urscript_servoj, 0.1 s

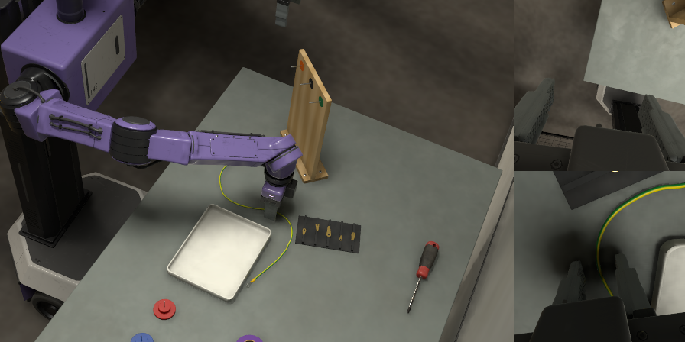R joints 103 9 57 52 -33 -89 58, 637 -100 18, 0 0 -100, 6 -100 0, 35. L joints 151 50 46 90 -13 -122 70, 489 322 275, 0 0 -100, 0 -100 0, 94. Torso joints 653. Base. Camera 918 -1211 1541, -18 61 -77, 92 38 8
servoj([1.8024, 0.1593, 0.9897, 0.9146, -0.5812, -1.5592, 1.0172]) # right
rq_move(160) # right
servoj([2.6384, 0.8647, 0.8010, 1.5636, -0.2262, -2.1292, 1.2183]) # left
rq_move(0) # left
set_torso([0.653])
set_base([0.000, 0.000, 0.0000])

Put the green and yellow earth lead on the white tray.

servoj([1.7916, 0.1567, 0.9842, 0.9126, -0.5902, -1.5427, 1.0099]) # right
set_base([0.000, 0.000, 0.0001])
